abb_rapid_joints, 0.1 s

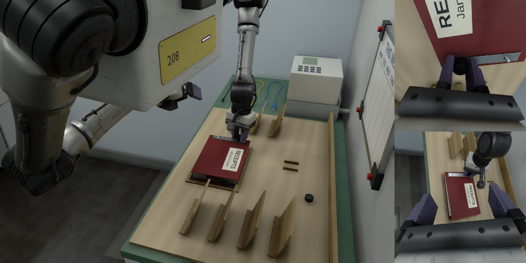R joints -34 -3 -89 105 -39 -47 150, -93 275 285, 20 81 -55, 88 10 47, 94. L joints -43 78 -43 112 7 -31 156, 28 460 78, 0 0 -100, -99 15 0, 25. Torso joints 617. Base. Camera 364 -507 721, -40 75 -52, 89 46 -2
T_ROB_R: MoveAbsJ [-34.4,-2.8,-89.1,104.8,-39.2,-47.4,150.0], vmax, fine, tool0;
T_ROB_R: g_MoveTo 94.0;
T_ROB_L: MoveAbsJ [-42.7,77.6,-42.9,111.9,7.3,-31.1,155.9], vmax, fine, tool0;
T_ROB_L: g_MoveTo 24.9;
Set_torso [616.6];
Set_base [0.0,0.0,0.0];

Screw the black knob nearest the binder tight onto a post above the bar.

T_ROB_R: MoveAbsJ [-34.2,-2.7,-89.1,105.0,-39.1,-47.5,149.8], vmax, fine, tool0;
T_ROB_L: MoveAbsJ [-41.8,77.0,-43.0,112.0,8.1,-31.9,154.9], vmax, fine, tool0;
T_ROB_L: g_MoveTo 0.0;
